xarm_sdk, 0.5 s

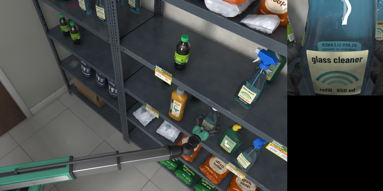R 323 -1111 90, 71 -71 0, -71 -71 0, 81, tips 19 -51 145, 18 46 146, -18 46 145, -18 -45 146. Camera -386 -660 1275, 61 -4 -79, -6 -100 1
arm.set_servo_cartesian([322.7, -1110.8, 90.5, -23.3, -89.9, 158.4])
arm.set_gripper_position(546)
arm.move_thumb(19.0, -51.0, 145.1)
arm.move_index(18.4, 46.1, 145.5)
arm.move_middle(-18.4, 45.9, 145.2)
arm.move_ring(-18.4, -45.4, 145.7)

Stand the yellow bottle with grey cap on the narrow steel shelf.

arm.set_servo_cartesian([322.8, -1110.9, 89.8, -12.5, -90.0, 147.4])
arm.set_gripper_position(835)
arm.move_thumb(18.4, -70.2, 146.4)
arm.move_index(18.4, 69.1, 146.0)
arm.move_middle(-18.4, 68.9, 146.3)
arm.move_ring(-18.4, -68.5, 146.1)
